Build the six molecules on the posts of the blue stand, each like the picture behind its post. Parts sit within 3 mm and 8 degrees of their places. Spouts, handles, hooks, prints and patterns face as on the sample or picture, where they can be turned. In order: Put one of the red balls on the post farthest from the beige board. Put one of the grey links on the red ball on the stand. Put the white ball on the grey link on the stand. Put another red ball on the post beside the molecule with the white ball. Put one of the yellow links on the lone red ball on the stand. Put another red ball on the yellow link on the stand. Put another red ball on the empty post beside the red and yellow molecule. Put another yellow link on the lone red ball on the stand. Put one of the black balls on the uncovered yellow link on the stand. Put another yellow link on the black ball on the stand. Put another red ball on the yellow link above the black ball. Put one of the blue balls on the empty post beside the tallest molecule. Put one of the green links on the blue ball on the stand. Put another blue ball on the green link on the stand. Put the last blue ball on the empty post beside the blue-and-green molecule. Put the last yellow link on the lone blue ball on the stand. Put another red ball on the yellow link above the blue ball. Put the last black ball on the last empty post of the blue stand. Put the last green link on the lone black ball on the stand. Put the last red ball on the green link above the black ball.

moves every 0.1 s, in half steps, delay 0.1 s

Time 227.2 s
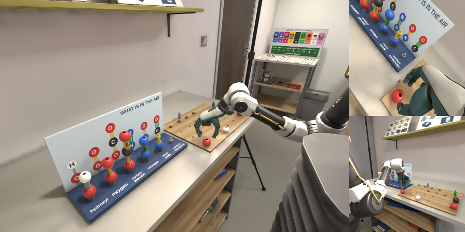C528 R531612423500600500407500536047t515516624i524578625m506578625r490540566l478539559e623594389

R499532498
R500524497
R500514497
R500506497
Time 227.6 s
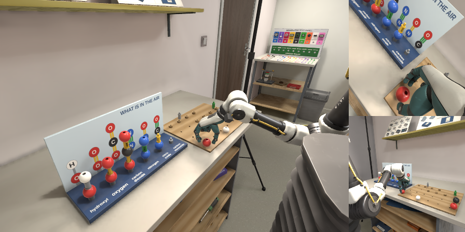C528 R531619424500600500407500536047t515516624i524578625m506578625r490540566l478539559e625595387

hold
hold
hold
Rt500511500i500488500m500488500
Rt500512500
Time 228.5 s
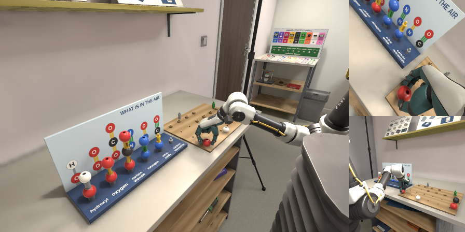C528 R532620423500600500407500536032t515522625i524570626m506570626r490540566l478539559e625595386

R500490500r500500497l501500497
R500478500t502529490i498482495m500484494r500500497
R493466498l501500498
R482460491r500500497l501500498
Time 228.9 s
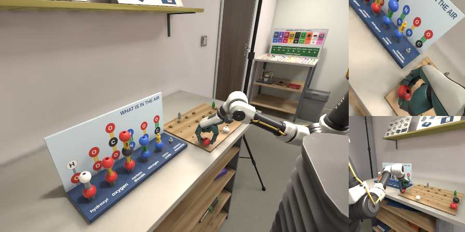C528 R532619424500600500407500536029t516526624i524570626m506570625r490540562l479540556e625595387

R460456486500498500500l500500498
R435454481502494499500i498484495r500501497l500500498
R413454476502488499500
R396450472500482500500r500501498l500501498
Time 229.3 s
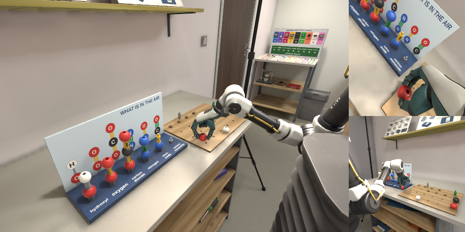C528 R525612422500600500406500534029t515525624i524569625m506569625r490540559l479540554e614595385

R389448470500480500500
R388446471500480500500
R390448471500480500500r500501499l500501499
R396450472500482500500
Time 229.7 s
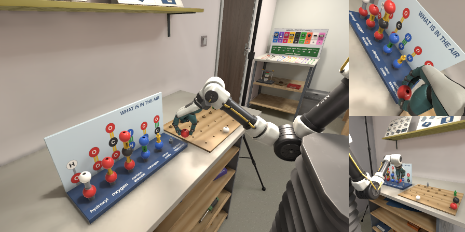C528 R504602417500600500403500522029t515525624i525569625m506569625r490541557l478541552e589590379

R406456474500484500500
R419466481501490502500t502528490m500486495r500501499
R437478487501494502500
R455488493
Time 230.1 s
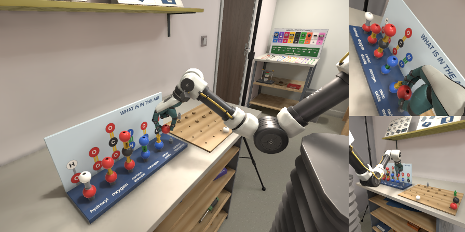C528 R485595412501600500401501512029t515525624i525569625m506569625r490542557l478541551e571580376

R476494496
R490498498
hold
hold
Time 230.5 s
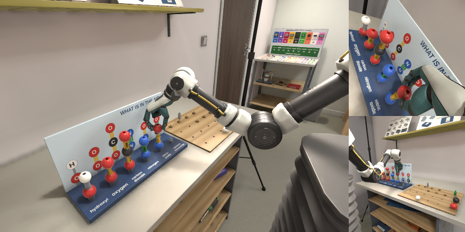C528 R479594412501600500401501511029t515525624i525568625m507570625r490542556l478541551e566577376

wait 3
R503494497
Rt504529490i497485496r499501500
hold
hold
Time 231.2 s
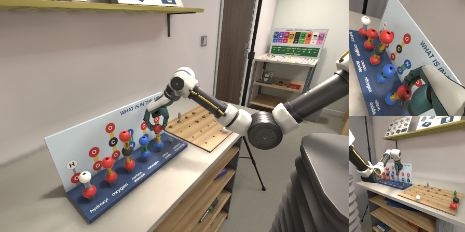C528 R479593412500600500401500511029t515525624i525568625m507570625r490543556l478541551e566577376

R503504497
R503510497
R503514497
R500510497t503528490
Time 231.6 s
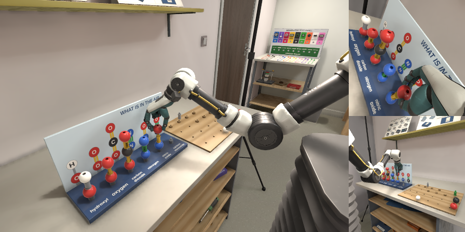C528 R479595412501600500401501511029t515525624i524569626m507570625r490543556l478541551e567577376

R500510497
R500510497
hold
hold
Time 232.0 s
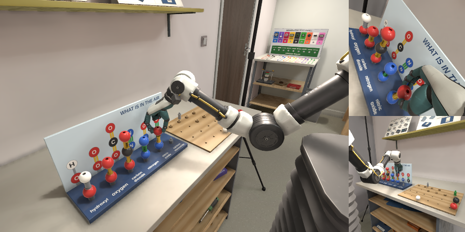C528 R479597412500600500401500511029t515525624i524569625m507570625r490543556l478541551e567578376

hold
R503510497
R503518497
R506522498
R506524498
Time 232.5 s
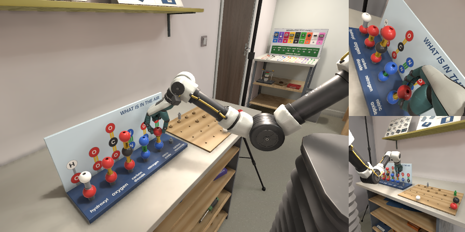C528 R479598412500600500401500511029t515525624i524569625m507570625r490543556l478541551e568578375

R503520497
R503518497499500498500t503530490i497483495
R502510499
R502502499
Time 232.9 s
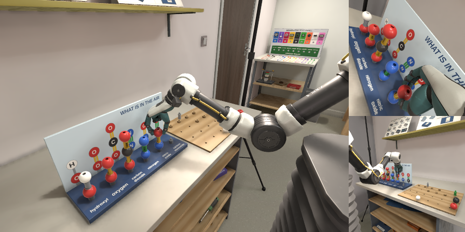C528 R479599412499600500401499511030t515525624i524569625m507569625r490543556l478541551e568579375

R502500499
hold
hold
hold
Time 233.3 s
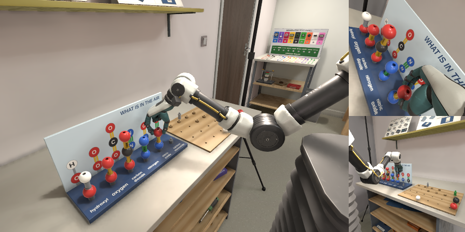C528 R479599412500600500401500511029t515525624i524569625m507569625r490543556l478541551e568578376

R503500497
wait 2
R502498499t501516496i498491498m500492498
R503496497t500499500i500499500m500499500
Rt500498500i500502500m500502500
R502492496t500496500i500504500m500504500
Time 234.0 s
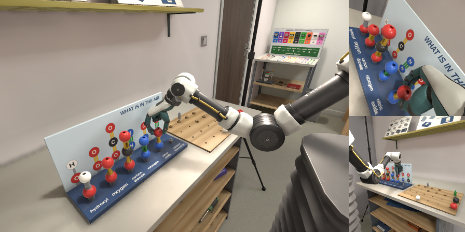C528 R479598412500600500401500511031t515524624i524569626m507570625r490543556l478541551e568578376

R500482497t500492500i500509500m500509500r500499502l500500501
R502470499i499509500m500509500r500500504l500499504
R505462503t500495500i500505500m500504500r500499504l500499503
R513458513t500499500l501498505
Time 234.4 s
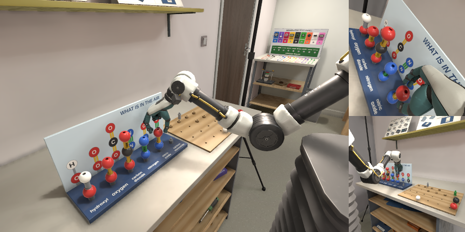C528 R479596412500600500401500511046t515516624i524577626m507578625r490542558l478541553e567578376

R528464534500504500500i500499500r501497504l501500503
R543474555500510500500r500498504
R561486574500520500500r500499504l500500502
R573490585500526500500r500500502
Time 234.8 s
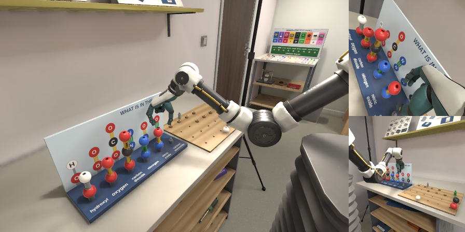C528 R484590418500600500401500514048t515515624i524578626m507578625r490540563l478540557e569578381

R580498587500532500500r500500502
R582502586500536500500l501500501
R579506580500540500500
R575508575502542499500l501499501
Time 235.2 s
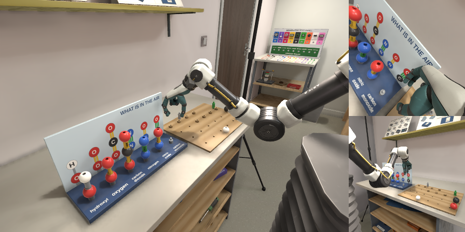C528 R498590435500600500406500533048t515515624i524578626m507578625r490540566l478540559e581581394

R569508567502540499500
R566508564502540499500
R565510563500540500500
R567510562500540500500
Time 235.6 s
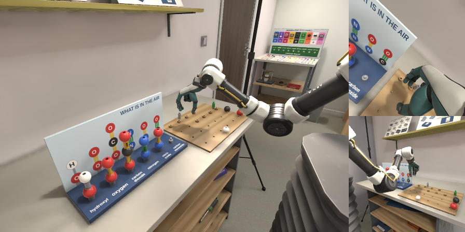C528 R512592449500600500418500558048t515515624i524578626m507578625r490540566l479539560e594583403

R565510560500540500500
R564510559502540499500
R564512559502540499500
R566512557500540500500
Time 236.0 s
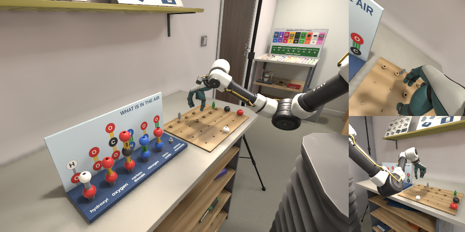C528 R525595462500600500437500578048t515515624i524578626m507578625r490540566l479539560e606581411

R567510559500540500500
R567510559500540500500
R567512562502540499500
R571514563502540499500
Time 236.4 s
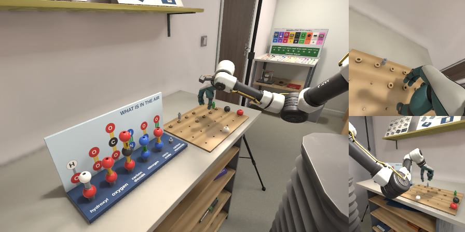C528 R538597473500600500460500592048t515515624i524578626m507578625r490540566l479539560e616577418

R575514568502540499500
R578514573500540500500
R581516576500538500500
R585516578500536500500
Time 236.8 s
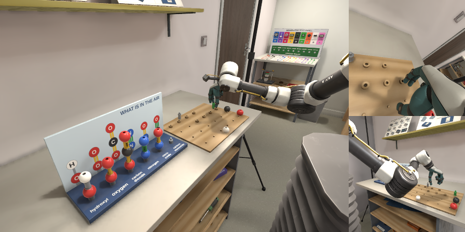C528 R552601487500600500486500599048t515515624i524578626m507578625r490540566l479539560e625571424

R584516576502530499500
R578514573502524499500
R567514562502516499500
R555512548500508500500
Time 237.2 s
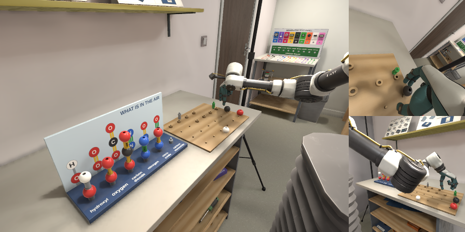C528 R568605502500600500507500600048t515515624i524578626m507578625r490540566l479539560e633562430

R540510532
R528508518
R514502507
hold
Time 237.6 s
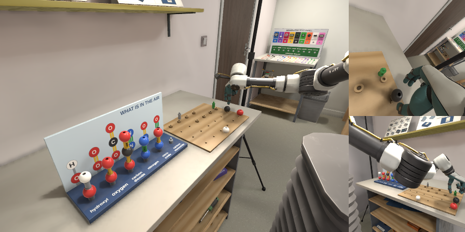C528 R576608510500600499510501599048t515515624i524578626m507578625r490540566l479539560e637557432

hold
hold
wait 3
R497496497
hold
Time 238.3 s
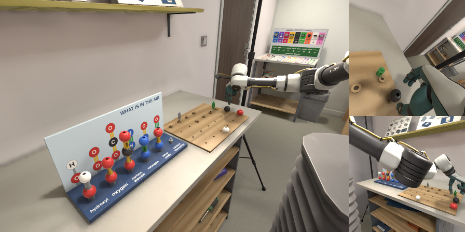C528 R577608510500600500510500599048t515515624i524578626m507578625r490540566l479539560e637557432

hold
hold
R502512499
R503528500
R502542499
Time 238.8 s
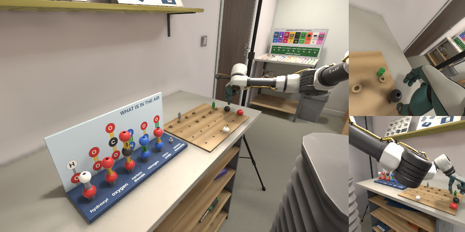C528 R577608510500600500510500599048t515515624i524578626m507578625r490540566l479539560e637557432

R499544498
R499542498
R500536497
R500522497503502500500
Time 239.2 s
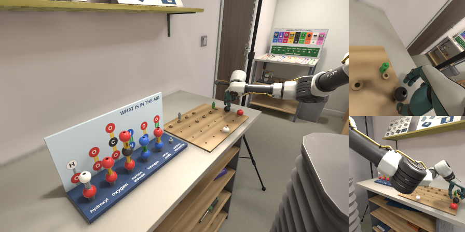C528 R577617511500600499510501599048t515515624i524578626m507578625r490540566l479539560e633564429

R500514497
hold
R500500497
hold
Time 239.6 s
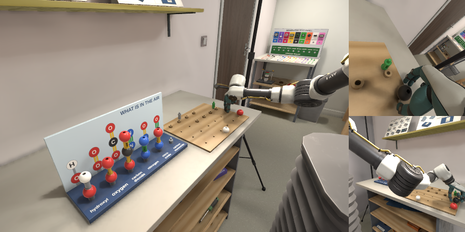C528 R577621511500600500511500599048t515515624i524578626m507578625r490540566l479539560e631567427

hold
Rt500512500i500487500m500488500
hold
Rt500511500i500493500m500489500
Rt500499500i500497500m500499500
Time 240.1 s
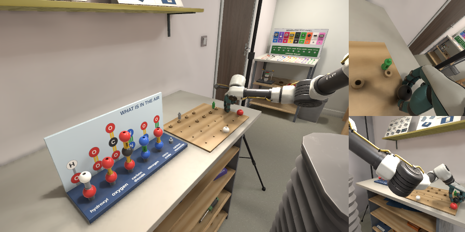C528 R577621511500600500511500599033t515522625i524570626m507570626r490540566l479539560e631567427

Rt501512497i499492498m499495498r500501499l500501499
Rt502523493i498486496m499490495r500500497l500500497
Rt503532489i497483494m499485494
Rr500500497l501500497
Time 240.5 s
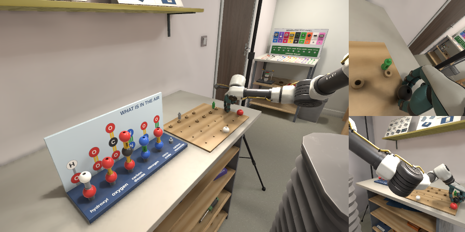C528 R577621511500600500511500599030t515524624i524568626m506568625r490540564l479539558e631567427

R500488497t503531490i498482495m500485495r500500497l501501497
R500478497r500500497
R495468494r500500497l500500498
R487466485t502529490i497484495m499487495r500500497l500500498
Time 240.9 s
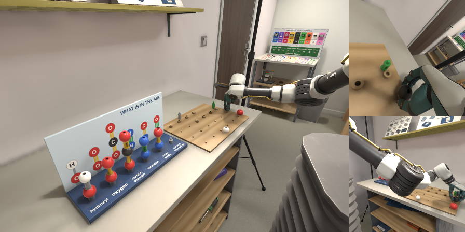C528 R577619511500600501511499599029t515524624i525567626m506567625r490540561l479540555e632566427

R470468467500496500500t502525492i497486496m499489496l500500498
R452476449500490500500t502523493i497487496m500490496r500501498l500501498
R431482430500482500500t502521494i498488496r500501498
R421484420500476500500t502520495i498488497m500491497l500501499
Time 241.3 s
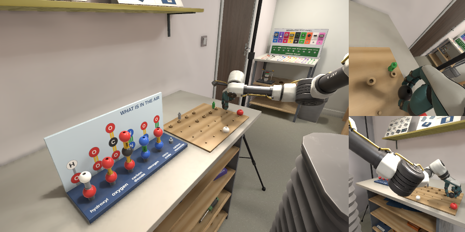C528 R570615504500600501507499600029t515523624i524567626m506567625r490540558l479540552e633565427

R416486414499468498500i498489497r500501499l500501499
R414488412497464500500t502522494i498488497
R416488414498460501500
R420486419500460500500t502523493i498487496m500490496r499501499
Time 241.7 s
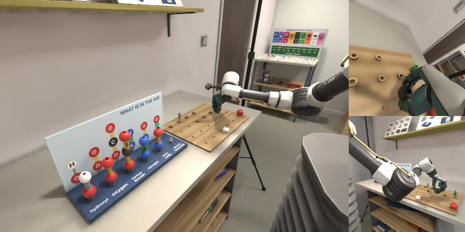C528 R556613490500600500489500599029t515523624i524567626m506567625r490541557l478541551e627573422

R424486420500460500500t502525493
R426488424500460500500i498486496m500489496r499501499
R427488425498460501500t503527492i498485496r500501499
R429488427498460501500
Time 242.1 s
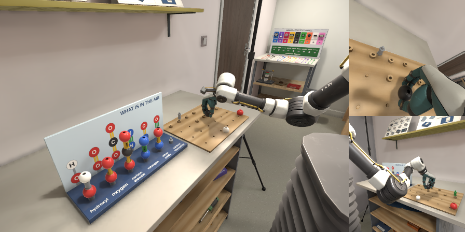C528 R539611473500600500460500592029t515523624i524567626m506567625r490542556l478542551e620580414

R427488428500460500500
R427488425500460500500t502526492i497486496r500501500
R424486420500460500500
R422486419498460501500t502525493
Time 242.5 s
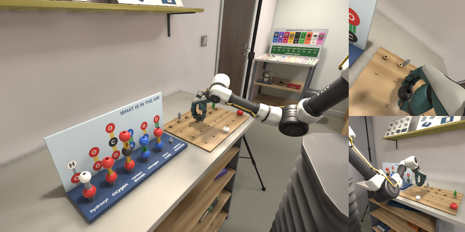C528 R525609459501600500437500577029t515523624i524567626m506567625r490543556l478542551e609585405

R418486417498460501500
R417486416501462502500
R417488416501468502500t502524493i498487496m500490496
R421490417500474500500t502523493
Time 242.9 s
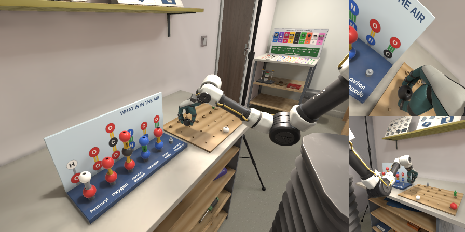C528 R509607443500600500419500559029t515523624i524567626m506567625r490543556l478542551e595588395

R427490425498480501500
R439492436498486501500t502524493
R453496453t503525493i498486496
R469498469t503526492
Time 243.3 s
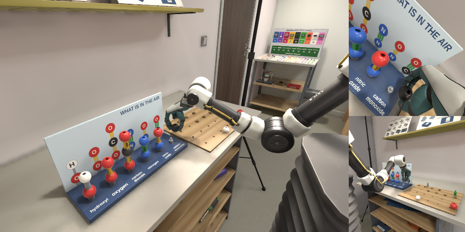C528 R495606430500600500412500548029t515523624i524567626m506567625r490543556l478542551e582586383

R482500481
R492498491
hold
hold
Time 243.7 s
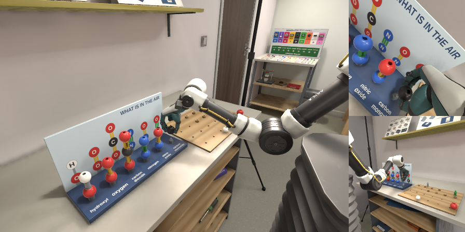C528 R491606426500600499412500548029t515523624i524567626m506567625r490543556l478542551e578585379

hold
hold
R502496496502500499500t502525493
R503498497
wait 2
R502504499
